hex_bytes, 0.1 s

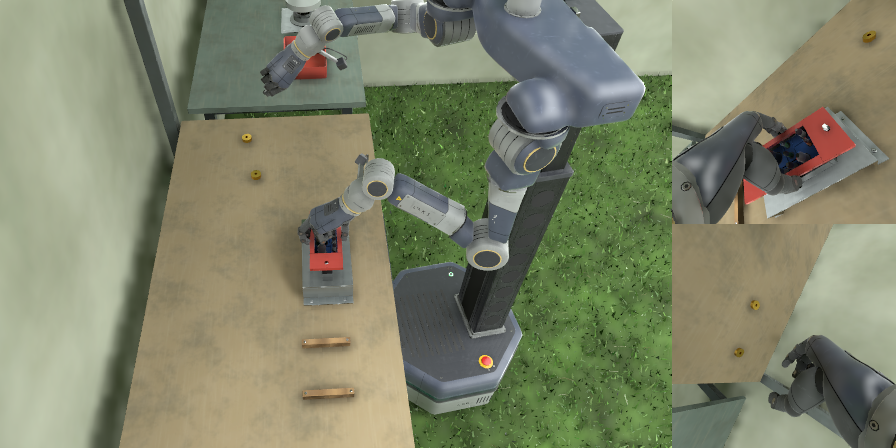R -184 932 1267, -56 66 51, -44 29 -85, 28, tips 15 17 124, 15 77 126, 7 44 74, -10 40 66, -21 39 60. L -31 1051 823, 0 100 -1, 100 0 3, 72, tips 15 -7 125, 23 -94 127, 6 -93 125, -10 -43 56, -22 -42 51. Base. Camera 1154, -1 77 63, 100 1 0

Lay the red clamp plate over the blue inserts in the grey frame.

800800800800800800B508008008008008008008008008008008008008008008007FD80282C80080080067E800800800800800800800800800800800800800800800800800800
